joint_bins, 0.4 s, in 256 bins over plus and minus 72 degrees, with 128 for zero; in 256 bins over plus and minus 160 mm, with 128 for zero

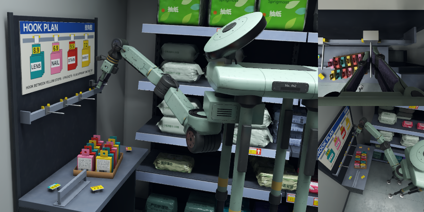R joints 68 111 -69 33 -86 94 -17, 737 -514 378, 44 -9 -89, -22 -98 -1, 3. Torso joints 593. Base. Camera 394 1345 720, 1 -97 -23, -100 -2 5

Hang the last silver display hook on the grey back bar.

128 127 128 129 128 128 128 0 128 128 128 128
